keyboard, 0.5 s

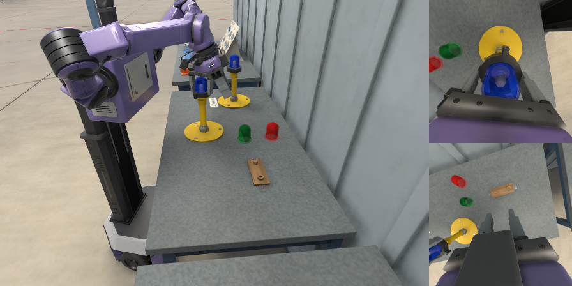R 31 315 768, 42 91 -1, -1 0 -100, 36. L -71 435 1082, 0 100 0, -85 0 53, 83. Base. Camera 1418, -2 56 83, 100 3 0

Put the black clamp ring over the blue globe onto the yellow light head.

L> e44 x10
